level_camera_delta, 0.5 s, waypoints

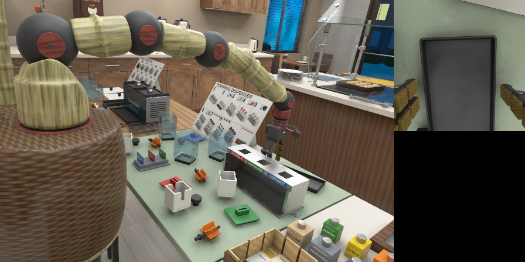R 365 547 1101, 0 100 0, 66 0 75, 111. Base. Camera 1337, 3 36 93, 100 -8 0

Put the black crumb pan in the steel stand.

R499399462500559500500 B500500500
